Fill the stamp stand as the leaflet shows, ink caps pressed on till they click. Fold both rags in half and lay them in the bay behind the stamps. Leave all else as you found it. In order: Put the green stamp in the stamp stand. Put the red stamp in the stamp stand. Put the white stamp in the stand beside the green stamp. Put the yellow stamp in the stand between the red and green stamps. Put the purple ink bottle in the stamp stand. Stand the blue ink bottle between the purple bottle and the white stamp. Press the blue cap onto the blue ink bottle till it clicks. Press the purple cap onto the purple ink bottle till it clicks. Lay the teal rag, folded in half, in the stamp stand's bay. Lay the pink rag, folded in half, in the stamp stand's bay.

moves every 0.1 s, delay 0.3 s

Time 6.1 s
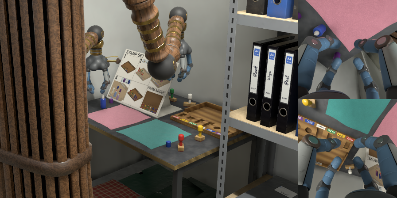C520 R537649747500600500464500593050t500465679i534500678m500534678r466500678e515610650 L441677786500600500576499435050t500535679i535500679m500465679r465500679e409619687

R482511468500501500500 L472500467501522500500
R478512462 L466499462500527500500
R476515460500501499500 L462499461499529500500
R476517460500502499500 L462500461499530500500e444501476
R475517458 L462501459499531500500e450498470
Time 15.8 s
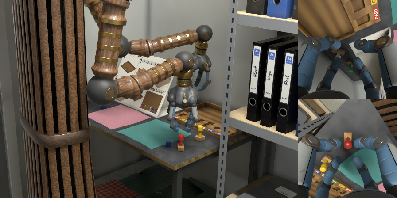C520 R539684681500600500432500573048t500466678i534500678m500534678r466500678e462621612 L566671787489598517454510412048t500534679i534500679m500466679r466500679e474611751

L482503544498490495500
L476504544498490495500
L472505540498491496500
L472505536497493496500
L472505533497494497500
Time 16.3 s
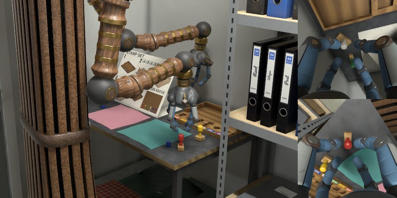C520 R539684682500600500432500573048t500466678i534500678m500534678r466500678e461621612 L563673810492599510473508404048t500534679i534500679m500466679r466500679e474609759

L471506532498494497500
L470509531498494497500
L471511529497495497500
L477513523498497498500
L484515516499498499500
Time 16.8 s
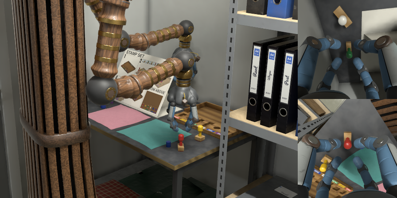C520 R539684682500600500432500573048t500466678i534500678m500534678r466500678e462621612 L550676828497600504486504401048t500534679i534500679m500466679r466500679e468610764

L492510507
hold
hold
hold
hold
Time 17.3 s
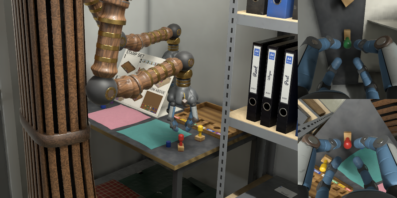C520 R539684682500600500432500573048t500466678i534500678m500534678r466500678e462621612 L540684840500600500491500400048t500534679i534500679m500466679r466500679e465610767

hold
L500508499500499499500t500495500i495500500m500505500r505500500
L500517498
L500521498500499500500t500495500i495500500m500505500r505500500
L500521499t500495500i495500500m500505500r505500500
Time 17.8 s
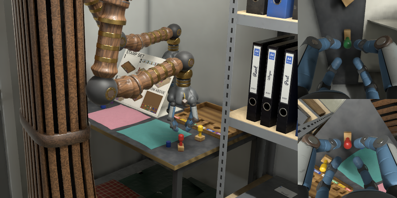C520 R539683682500600500432500573048t500466678i534500678m500534678r466500678e462621612 L540685840500600500492500400047t500533679i533500679m500467679r467500679e465610767

L499517499t500495500i495500500m500505500r505500500
L499511499t500495500i495500500m500505500r505500500
L499505499t500495500i494500500m500506500r506500500
Lt500495500i494500500m500506500r505500500
Lt500495500i494500500m500506500r506500500
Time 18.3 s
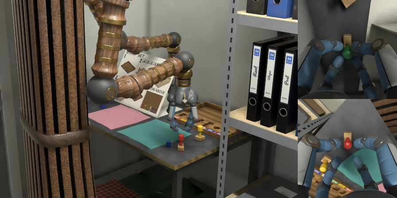C520 R539684682500600500432500573048t500466678i534500678m500534678r466500678e462621612 L540696840500600500493500400030t500524679i526500679m500474679r474500679e466610768

Lt500495500i494500500m500506500r506500500
Lt500499500i497500500m500501500r506500500
R500500499 Lt500496497i494500496m500507496r506500496
Lt500490494i485500491m500516491r514500491
Lt500484491i477500486m500524486r522500486
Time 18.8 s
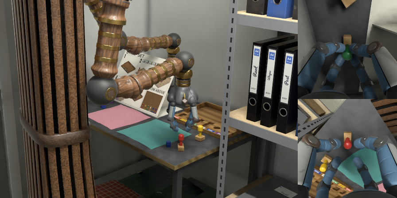C520 R539684682500600500432500573048t500466678i534500678m500534678r466500678e462621612 L540696840500600500493500400021t500520680i520500680m500480680r480500680e466610768

L500497499t500484490i476500485m500524485r523500485
L501486498t500484491r523500486
L502475496i477500486
L507467491500501500500m500523486
L512465485500503500500
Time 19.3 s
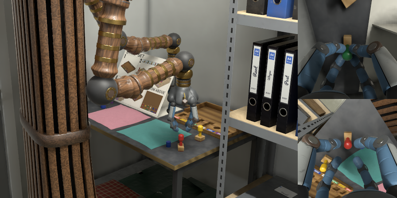C520 R539684682500600500432500573048t500466678i534500678m500534678r466500678e462621612 L540694839500600500493500400017t500518678i519500679m500481679r482500678e465610767

L518468480500505500500
L522473475500506501500
L525478471500507501500
L525482469499509501500
L524486468499511501500
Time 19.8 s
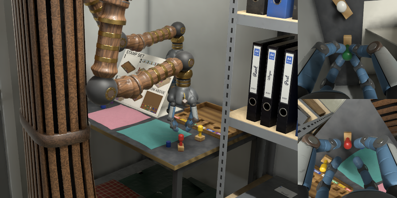C520 R539684682500600500432500573048t500466678i534500678m500534678r466500678e462621612 L548677831500600500486501401017t500518678i519500679m500481679r482500678e467611764

L522490467499513501500
L520494464499516501500
L518497460499519501500
L515500458499521500500
L512502457499523500500
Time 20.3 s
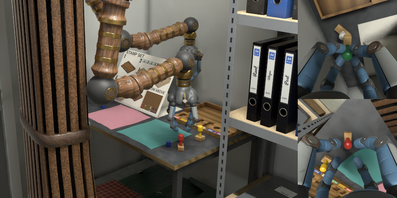C520 R539684682500600500432500573048t500466678i534500678m500534678r466500678e462621612 L560671815498600500467499406017t500518678i519500679m500481679r482500678e471610761

L508504456499525500500
L506506453499527499500
L504508451499529499500
L503510449499530499500
L503511449500531498500
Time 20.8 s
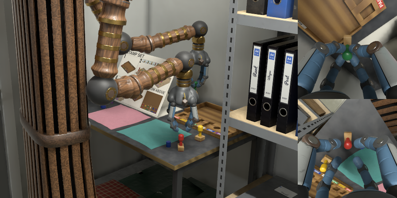C520 R539684682500600500432500573048t500466678i534500678m500534678r466500678e462621612 L567672788498600500425498434017t500518678i519500679m500481679r482500678e470612753

L501514449500531499500
L500518452500529499500
L500522457500526499500
L500523471500517499500
L499522486499508499500
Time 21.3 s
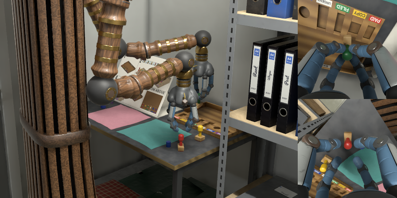C520 R539684681500600500432500573048t500466678i534500678m500534678r466500678e462621612 L568680760500600501401500487017t500518678i519500679m500481679r482500678e465616745

L499513495499503500500
L499503499500501500500
hold
L498499500
hold
